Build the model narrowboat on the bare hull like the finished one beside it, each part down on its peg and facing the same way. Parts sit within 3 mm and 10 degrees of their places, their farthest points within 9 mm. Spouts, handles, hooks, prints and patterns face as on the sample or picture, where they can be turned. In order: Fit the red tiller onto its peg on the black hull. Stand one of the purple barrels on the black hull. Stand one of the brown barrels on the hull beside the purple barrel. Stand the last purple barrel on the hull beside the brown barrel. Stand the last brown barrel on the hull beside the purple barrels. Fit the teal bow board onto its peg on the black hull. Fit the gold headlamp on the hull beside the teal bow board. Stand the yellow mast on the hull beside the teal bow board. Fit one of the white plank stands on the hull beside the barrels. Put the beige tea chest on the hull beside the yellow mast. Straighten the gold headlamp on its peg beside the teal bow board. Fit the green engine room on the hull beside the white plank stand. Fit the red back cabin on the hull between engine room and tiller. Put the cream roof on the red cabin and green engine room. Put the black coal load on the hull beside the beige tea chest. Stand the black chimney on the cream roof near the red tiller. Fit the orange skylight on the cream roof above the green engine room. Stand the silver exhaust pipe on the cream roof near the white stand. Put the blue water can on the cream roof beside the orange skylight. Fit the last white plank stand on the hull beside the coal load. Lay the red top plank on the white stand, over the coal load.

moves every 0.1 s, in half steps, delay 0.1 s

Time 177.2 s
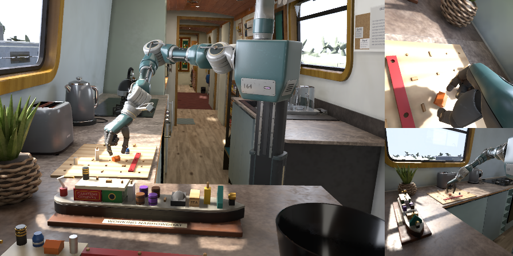C512 R435593563498600498427497432022t515521624i515573625m507543574r490540566l479539559e463503652

hold
hold
R504508497
R502516496499500502500
R502518496
R501516498
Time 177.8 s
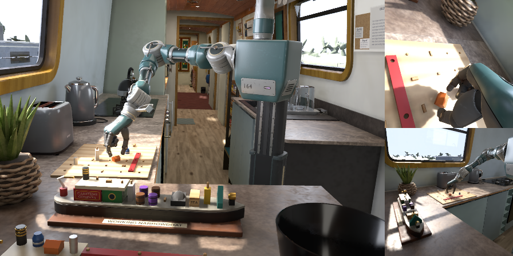C512 R435595562498600498427497431022t515521624i515573625m507543574r490540566l479539559e462504651

R502510501
hold
hold
hold
Rt500505500i500496500
Rt500511500i500490500
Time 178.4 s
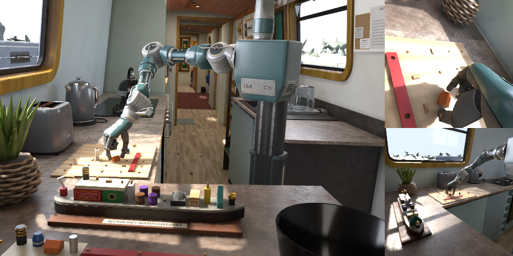C512 R434597562497600498427497431021t515521624i515572625m507543574r490540566l479539559e462505650

Rt500511500i500489500
Rt500503499i500497499m500500499r500500499
Rt501506498i501494498m500500497r500500497l500500498
Rt501508498i502493498l501500497
Ri501492498m500500497r500500497
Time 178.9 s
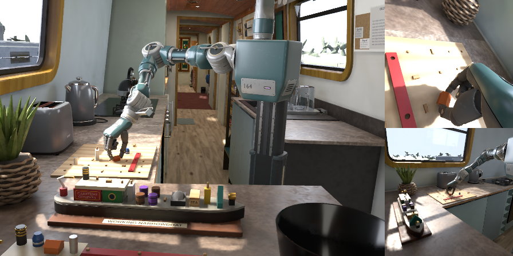C512 R434597562497600498427497431011t515528624i515566625m507543573r490540565l479539559e462505650

Rm500500497r500500497l501501497
Rt501508498m500500497r500500497
Ri501492498m500500497r500500497l500500498
R505490494500502500500m500500497r500501497l500500498
R506476483500504500500
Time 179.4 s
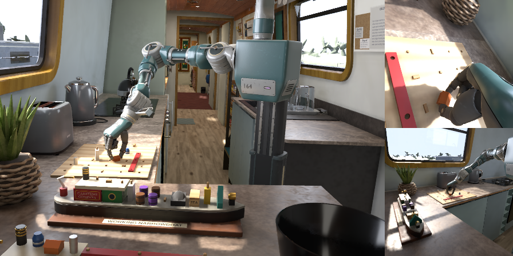C512 R434597562497600498427497431010t515529624i515566625m507543568r490540560l479540555e462505650

R509470460500508500500t500508498m500500497r500501498l500501498
R515472431500516500500
R519474402500522500500m500501498r500501498
R524474384502526501500e461572406
R523472377502528501500m500501498l500501499
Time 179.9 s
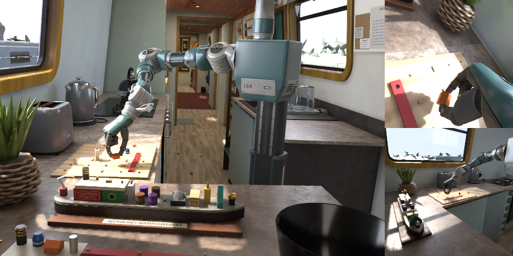C512 R437591548497600498420497440011t515529624i515566625m507544564r490541557l479540552e458514642

R524468375499528502500r499501499
R525470378499528502500
R525470378499528502500
R525470378500528500500e505534352
R525470378500528500500e515518350
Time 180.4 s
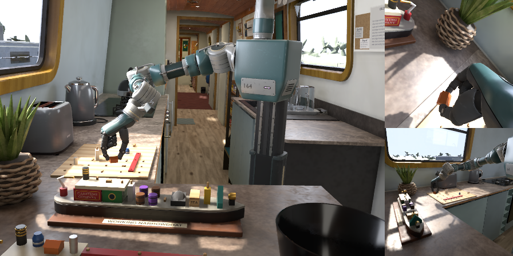C512 R443583515497600499407497463011t515529624i515566625m507545562r490542556l478541551e452531607

R525468378499528502500
R525470378499528502500
R526470376499528502500
R526470376500526500500
R525470382500526500500
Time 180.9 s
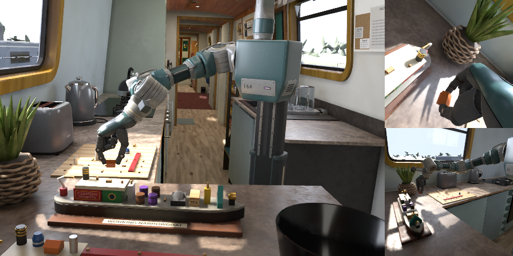C512 R449576482497600500401497488011t515529624i515566625m507545562r490542556l478541551e460533567

R521474394499524502500
R517490419499518502500
R510512451499512502500
R504522479
hold
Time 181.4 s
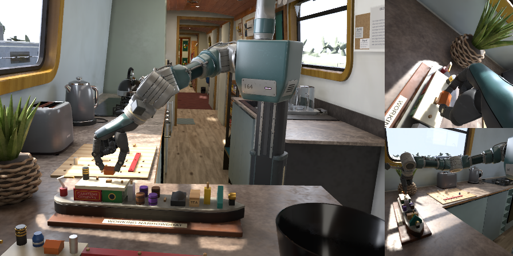C512 R454572457497600502400497507011t515529624i515566625m507545562r490542556l478541551e480527539

hold
hold
hold
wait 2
R504500500
hold
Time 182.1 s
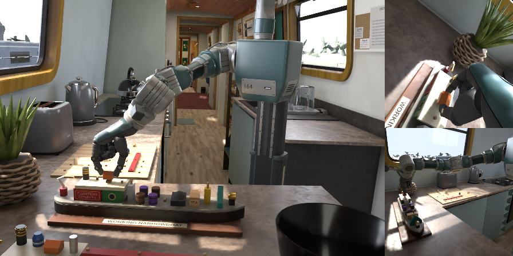C512 R453574456496600501400496507011t515529624i515566625m507545562r490542556l478541551e481527539

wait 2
R503500504t502518495i503482495m500500502r500500501l500500501
R502502505498500499500t503531487i505470487
R503504504t505538481i507463481
R502506501t505538481m500500499r500501500l501500500
R504510500i505462480r500501499l501500499
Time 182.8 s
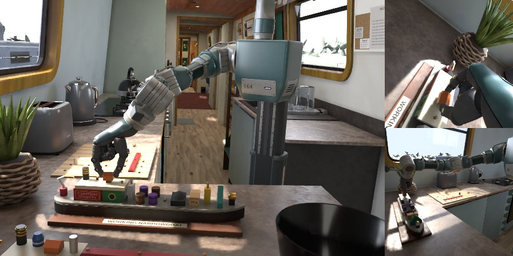C512 R453575457497600500400497507009t514531624i517565625m507545564r490542557l478542552e481528539

R504512502
R503514504t506537482i507462480
R503518504
R502518501e505498496
hold
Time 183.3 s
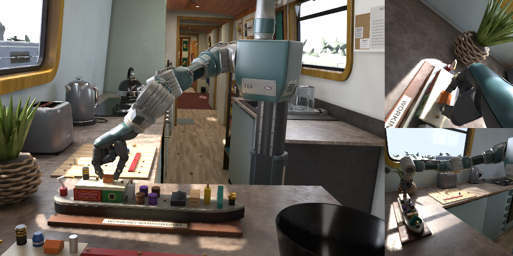C512 R454577457497600500400497507009t514531623i515565625m507545563r490543556l478542551e481529539

hold
hold
R502504501t503520493i504479493
R503498504t500501500i500499500
Rt500499500i500501500
R504500502t500499500i499502500
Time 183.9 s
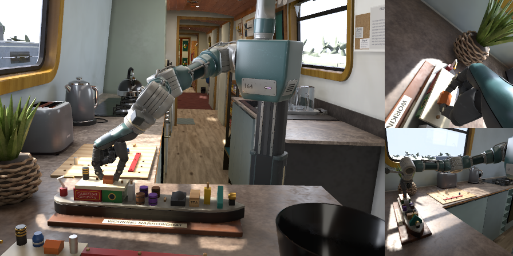C512 R453577457497600500400497507011t514529624i515566625m507545563r490543556l478542551e481528539

R504498502t500499500i500502500
R504494502t500499500i500502500
R504476502t500493500i500505500m500499504r500498503l500500502
R501458507t501494500i500504500m500499506r500497504l500499503
R487448529500492500500t501496500i500501500m499500506r500497504l501498506
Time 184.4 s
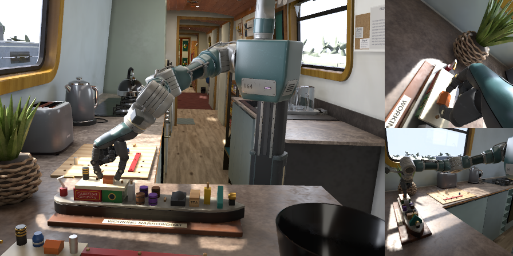C512 R453576457497600500400497507016t514526624i515570625m507544564r490542557l478542552e480527539

R472454558502482501500m499500506r500499505
R455484587500472500500m500500505r500500504l500500503
R447514603500466500500m500500502r500501503l500500502e415522625
R442528612500464500500m500500502r500500502l500500502e424518639
R443530610500464500500r500500502e438510641
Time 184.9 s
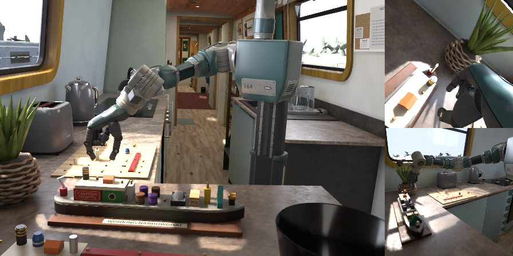C512 R444569473496600500401496489020t515522624i515571625m506543573r490540564l478540558e463529560

R446530609500464500500e452504644
R446528609500464500500l500499501e465494642
R443528610500464500500
R441530609500464500500
R441530609499464502500
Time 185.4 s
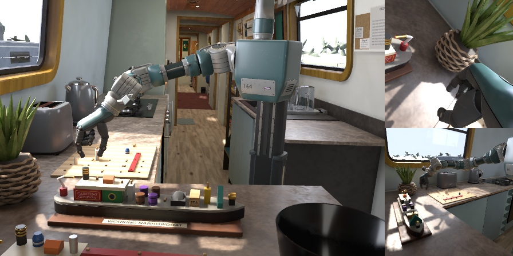C512 R428577503497600498410496457020t515522624i515571625m506543574r490540566l478539560e451529599

R443528610499464502500
R443528610500464500500
R442526607500466500500
R447526599498468499500
R453524586497472501500
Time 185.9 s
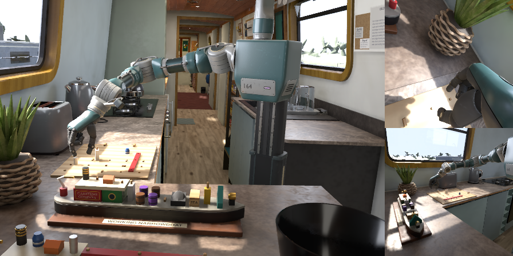C512 R412585532497600497429496430020t515522624i515571625m506543574r490540566l478539560e453520629

R465520563499478502500
R479518541499486502500
R493512519
R501504507
hold
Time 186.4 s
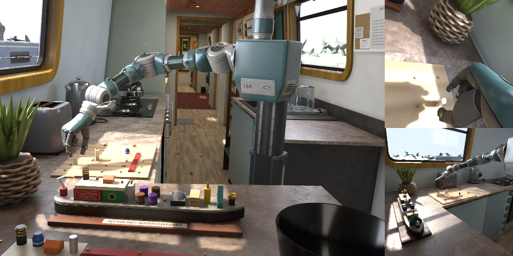C512 R403591547498600496442495419020t515522624i515571625m506543574r490540566l478539560e456516638

hold
R500506500502498501500t500502500i500498500
R498516499502496501500t500504500i500495500
R501522498
R503522499t500504500
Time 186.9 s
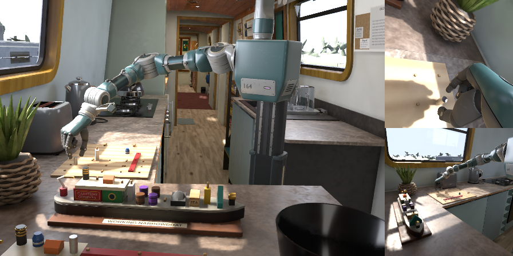C512 R402594547497600496443495418015t515525624i515567625m506543574r490540566l478539560e455517636

R504512500t501508499i501491498r500500499l501500499
Rt500500501i500499500r500500501
Rt500504499i500495499r500501500
R504498500t499498501i499504501r500500501
Rt500501500i500500501
Rt500503501i500498501
R503496499t500505500i500495500
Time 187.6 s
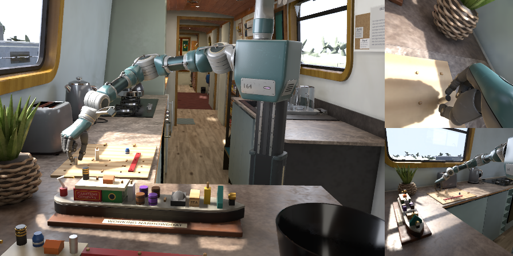C512 R402596547497600496443495418010t515529624i515564625m506543574r490540566l479539559e455518636

Rt500505500i501494500
Rt500505500i501494500
Rt500503500
Rt500504498i500495498r500500499
Rt501509497i501492497m500500497r500500497l500501498
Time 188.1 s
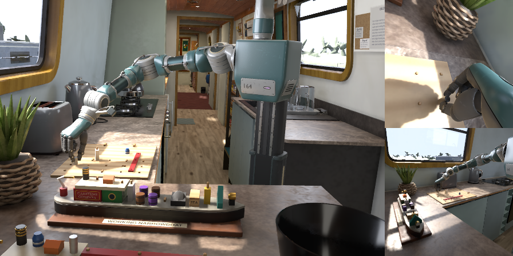C512 R402596547497600496443495418002t515534625i516558626m506543574r490540566l479539559e455518636

Rt501510496i501491496l501500497
Rt501511497i502491497m500500497r500500497l501500497
R505496498m500500497r500500497l501500498
R510484494m500500497r500500497l500500498
R515472483i501490497m500500497r500500497l500500498
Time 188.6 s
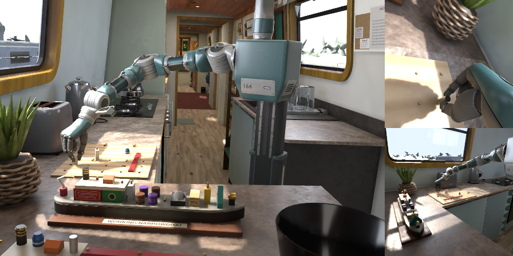C512 R402595547497600496443496418001t515535624i517558626m506544570r490540562l479539556e455518636

R532470460
R546474436t501509497m500500497r500501497l500501498e490506472
R559472416
R565468405
R568468403m500501497r500501498l500501499
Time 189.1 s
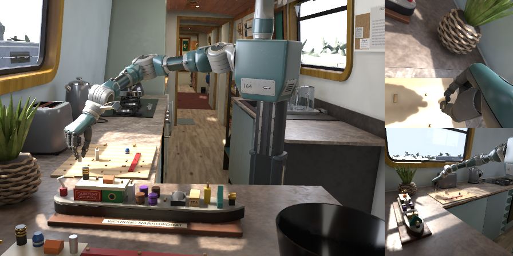C512 R411589534497600496443495418001t515535624i516558626m506544566r490540558l479540553e453519631

R567468404
R567468404
R567468404r499501499l500501499e491518421
R567468404e493514413
R567468402
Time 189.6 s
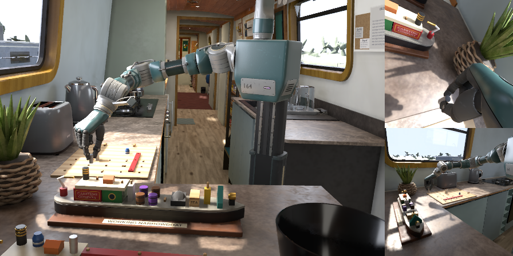C512 R428581508497600496443495418002t515535624i516558626m506545563r490541556l478541551e451525613

R566468403
R566466403
R567468404
R567470404e521498398
R567468404e526492397
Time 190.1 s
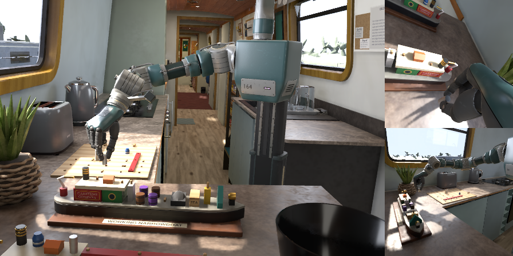C512 R447572479497600496443496418002t515535624i516558626m506545563r490542556l478542551e453528582

R565470405e533492402
R559484416e537496411
R549502431e536498426
R530522459
R514532487
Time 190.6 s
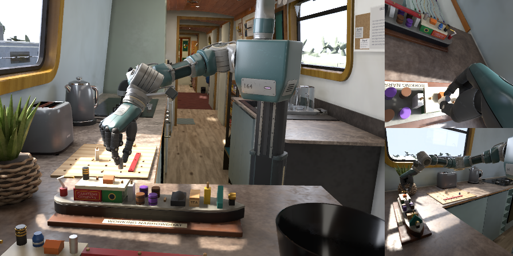C512 R461568458497600497443496418002t515535624i516558626m506545563r490542556l478542551e461527563

R504524502
R502508501
hold
hold
R502502501497500501500t502511497i502488496r500501500
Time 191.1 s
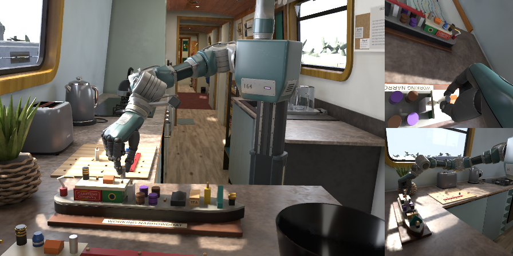C512 R462572456497600496443495418002t515535624i516558626m506545563r490542556l478542551e462529561

R499504502t502517494i503483493
R499506502497500501500t502518494i503482493
R503508499t502519493i503482492
R504512500
R504512500
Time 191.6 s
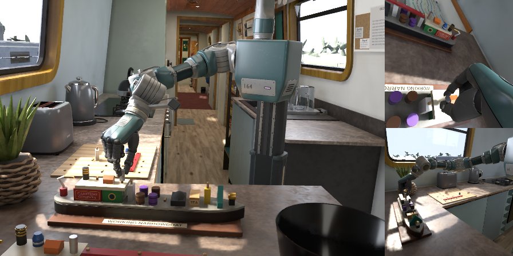C512 R461574456497600495443494418001t516535624i516557625m506545563r490543556l478542551e462530562

R502518501
R502522501
R502518501
hold
hold
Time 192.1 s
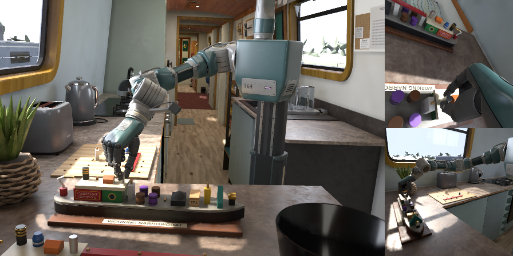C512 R462576456497600494444493418000t515536624i517557625m506545563r490543556l478542551e463531562

hold
R498500504t501511496i501490496
R497492505500502500500t499499500i499502501m500500503r500499502l501498502
R497492505t498492501i498510502m500500505r500498506l501497503
Rt498486502i498516502m500497506r500500505l500498505
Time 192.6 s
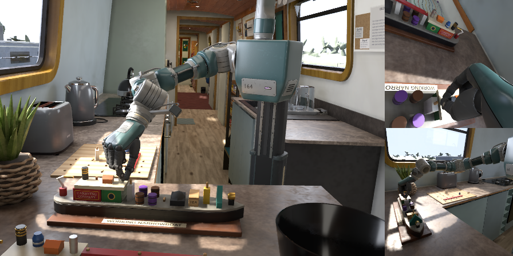C512 R462577455497600494443494418000t517539623i517552624m507545565r490542557l479541552e463532562

R498496504t497484501i498518501m500499506r500499503
R502494501t499490501i499511501m500501504r500500502
R504476500t500497500i500503500m500501504r500500502l501500502
R506458505500498500500r500500502
R500448531500494500500i500498500r500500502l501500502
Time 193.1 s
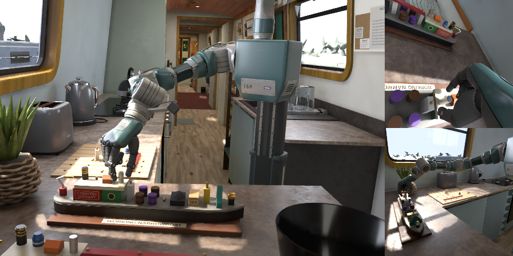C512 R461575456497600495443494418019t515523624i515571626m507544572r490541563l478539557e463531562

R494452564500490500500r500500502l500500502
R485478598500484500500e455490596
R483510620500480500500r500499501e456498624
R483526629503478499500r500499501e465498633
R486528628503476499500m500500501
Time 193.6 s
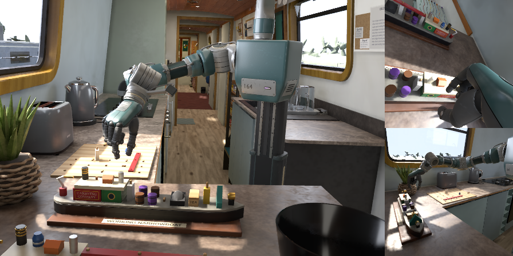C512 R458567475497600494452493412017t515524624i515569626m507544573r490541565l478539559e453528581

R485526625501476498500
R485526625501478498500
R484526627500478500500
R484526627502478501500
R482526626503478499500
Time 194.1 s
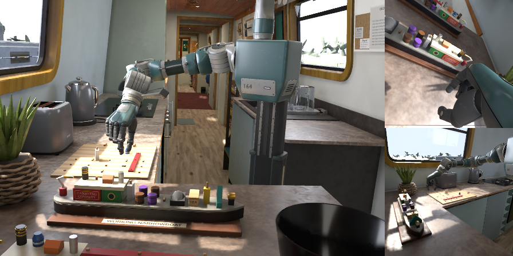C512 R453575509499600494472494404017t515524624i515569626m507543574r490540566l478539559e451523618

R483526624501478498500
R483524624501478498500
R482524626503478499500
R483526624502478501500
R483526624500478500500
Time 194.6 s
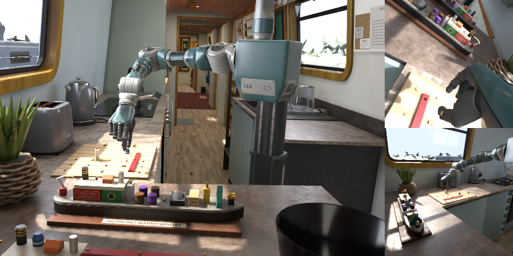C512 R447582546501600495494495400017t515524624i515569626m507543574r490540566l478539559e462505650

R482526626500478500500
R481524623502478501500e540466545
R485522612502478501500
R490520598500480500500
R492522572501486498500
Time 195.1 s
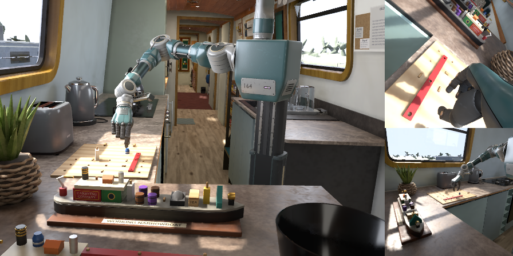C512 R442588575501600496511496401017t515524624i515569626m507543574r490540566l478539559e470496660

R494520546500490500500
R499512520
R502502505
hold
hold
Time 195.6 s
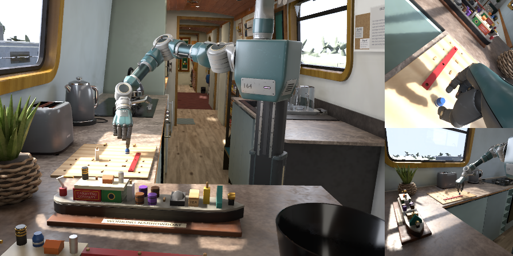C512 R441592587502600495519495402017t515524624i515569626m507543574r490540566l478539559e473496663

R503512499503500499500
R501524498
R501528498502500501500
R501522498
R503512499
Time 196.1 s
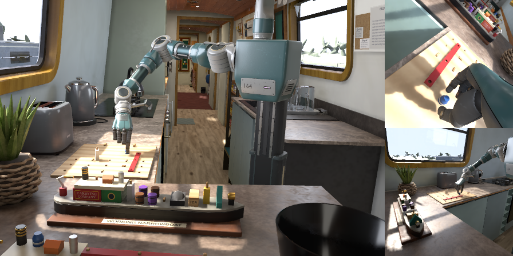C512 R440597587502600497519497402017t515524624i515569626m507543574r490540566l478539559e471498661

hold
hold
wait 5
Rt500505500i500494500
Rt500511500i501488500
Rt500511500i501491500
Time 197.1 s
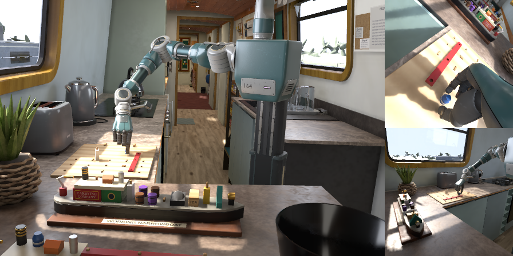C512 R441598587502600497519497402012t515527624i515566626m507543574r490540566l478539559e471498661

Rt500504500i501494500
Rt500501499i500495498
Rt501505498i501490497m500500498r500500498l501500498
Rt501509497i501489496m500500497r500500497
Rt501510497i501491497m500500497r500500497l501501497
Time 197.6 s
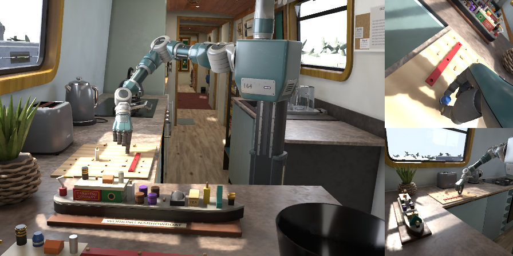C512 R441598587502600497519497402006t515530624i516559626m507544573r490540565l479539558e471498661

Rt501511497m500500497r500500497
Rt501510497m500500497r500500497l501500498
Ri502490497m500500497r500500497l500500498
hold
R502490492m500500497r500501497l500500498
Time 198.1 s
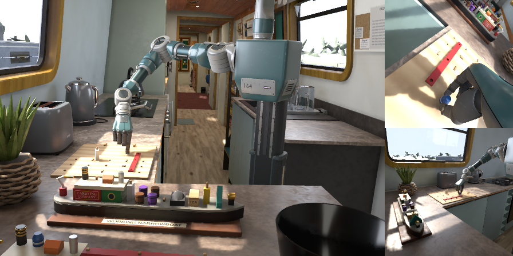C512 R441598587502600497519497402005t515531624i516559626m507544569r490540560l479540555e471498661

R503478481
R504472457i501490497m500500497r500501497l500501498
R505476424
R507478395m500500497r500501498l500501499
R506478379
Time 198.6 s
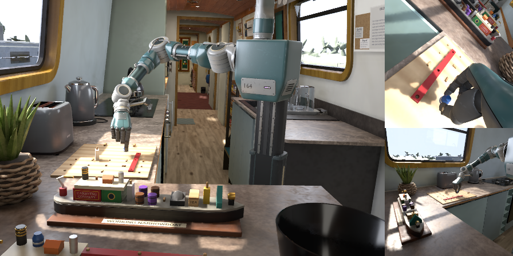C512 R441592572502600497519497402005t515531624i516559626m507544564r490541557l478541552e466500656

R505476372m500501498r499502499l500501499
R506476370
R508476371
R508476371
R508476371500502500500
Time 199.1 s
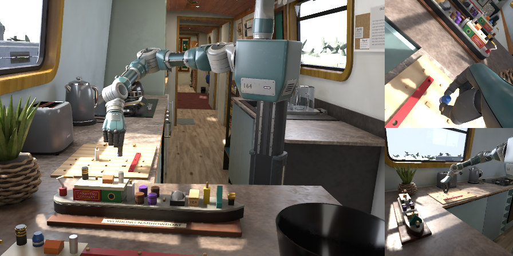C512 R442587537502600497519497402006t515531624i516559626m507545563r490543556l478542551e455513637

R507476373e467528398
R507476373e474524390
R505474372e482522387
R509478374502500501500e489516382
R507476373
